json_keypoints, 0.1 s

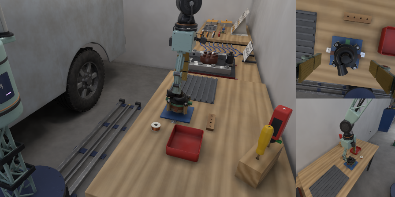R 840 326 157, 0 0 -100, 0 -100 0, 138. Base. Camera 985 -551 568, -28 83 -49, 94 33 2
{"arm": {"points": [839.3, 325.9, 277.2, 839.6, 404.8, 157.1, 839.5, 246.6, 157.3]}, "base": [0.0, 0.0, 0.000]}

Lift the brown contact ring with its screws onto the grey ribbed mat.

{"arm": {"points": [839.8, 324.8, 266.1, 839.9, 403.9, 146.1, 840.0, 245.7, 146.1]}, "base": [0.0, -0.1, 0.000]}
